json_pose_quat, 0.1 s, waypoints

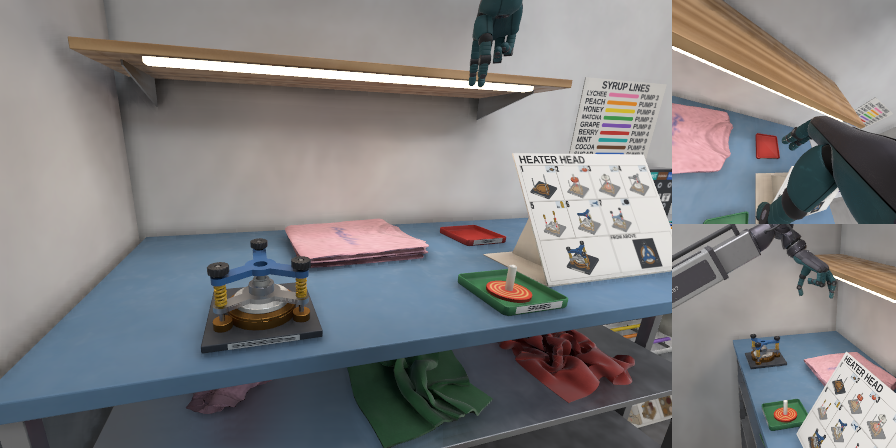R 665 32 412, 0 0 -100, 88 -47 0, 83, tips 15 -1 122, 24 97 121, 6 97 123, -9 32 78, -19 32 71. Base. Camera 68 422 291, 95 -18 -26, -18 -98 2
{"arm": {"position": [0.665, 0.032, 0.412], "rotation": [0.001, 0.859, 0.513, 0.001], "gripper": 0.083, "thumb": [0.015, -0.001, 0.122], "index": [0.024, 0.097, 0.121], "middle": [0.006, 0.097, 0.123], "ring": [-0.009, 0.032, 0.078], "little": [-0.019, 0.032, 0.071]}, "base": [0.000, 0.000, 0.000]}

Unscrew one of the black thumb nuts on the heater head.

{"arm": {"position": [0.634, 0.107, 0.364], "rotation": [0.000, 0.906, 0.423, 0.001], "gripper": 0.053, "thumb": [0.015, 0.014, 0.122], "index": [0.024, 0.081, 0.123], "middle": [0.006, 0.083, 0.123], "little": [-0.018, 0.033, 0.071]}}
